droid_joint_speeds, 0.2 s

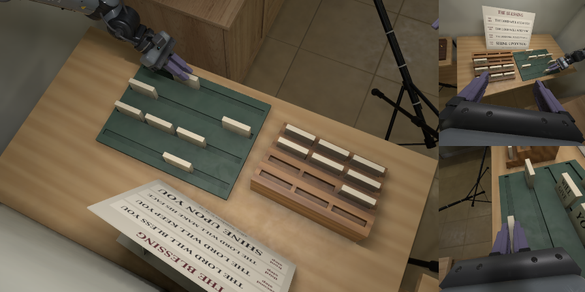R joints -38 41 -62 91 45 6 -156, 65 -195 69, 68 29 -67, 39 -92 0, 13. L joints 60 57 -72 108 -52 20 -131, 438 115 407, -5 -78 -63, -100 2 5, 94. Torso joints 757. Base. Camera 587 -453 998, -30 19 -94, 66 75 -6

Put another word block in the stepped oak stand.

[-0.13, 0.25, -0.02, 0.50, 0.10, -0.18, -0.15, 1.00, 0.00, 0.00, 0.00, 0.00, 0.00, 0.00, 0.00, 0.00, 0.000, 0.000, 0.000, 0.00]
